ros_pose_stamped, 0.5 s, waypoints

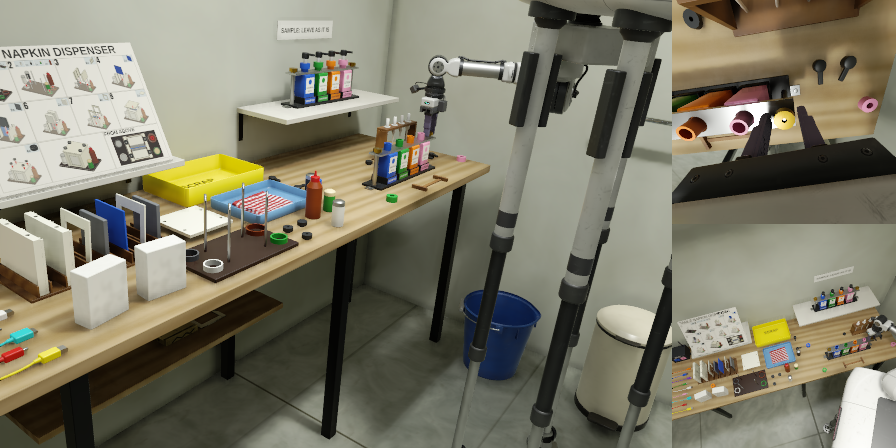R 730 68 127, 0 0 -100, 64 -77 0, 36. Base. Camera -1062 1085 581, 86 -34 -38, -33 -94 8
pose: {position: {x: 0.7301, y: 0.0679, z: 0.1269}, orientation: {x: -0.941, y: -0.339, z: -0.002, w: 0.000}}
gripper: {position: 0.0365}
base: {forward: 0.0000, left: 0.0000, turn_left: 0.000}

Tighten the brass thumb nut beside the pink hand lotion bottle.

pose: {position: {x: 0.7302, y: 0.0679, z: 0.1268}, orientation: {x: -0.953, y: -0.303, z: -0.002, w: 0.000}}
gripper: {position: 0.0000}
base: {forward: 0.0001, left: -0.0001, turn_left: 0.000}
